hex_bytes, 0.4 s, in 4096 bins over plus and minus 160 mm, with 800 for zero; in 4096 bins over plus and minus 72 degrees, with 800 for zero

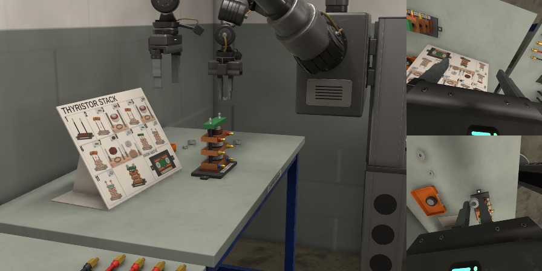R 75 261 1792, 0 100 1, 94 0 -34, 21. L -95 159 1365, 0 100 0, -32 0 -95, 110. Base. Camera 487, 0 22 98, 100 0 0

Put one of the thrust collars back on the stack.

3658437DE800800800FFF800800800800800800000800800800
